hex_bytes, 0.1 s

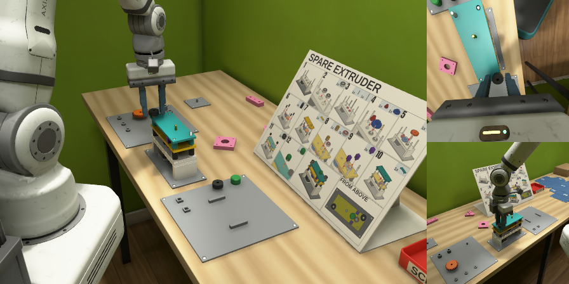R -151 441 975, 0 100 0, -95 0 -31, 32. Base. Camera 568, 0 48 88, 100 0 0

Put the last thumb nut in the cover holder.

7FF801800810810803D2E800800800
